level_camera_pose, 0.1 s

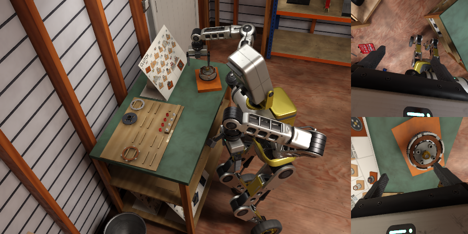R 9 1363 1632, 0 100 0, 100 0 -9, 110. L 102 1061 732, 0 100 0, -26 0 96, 110. Base. Camera 1527, -7 75 66, 100 10 0
R502841658500600500600500491110 L525765433500600500474500596110 B500500500

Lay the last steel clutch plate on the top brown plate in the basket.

R494841657500600500591500458110
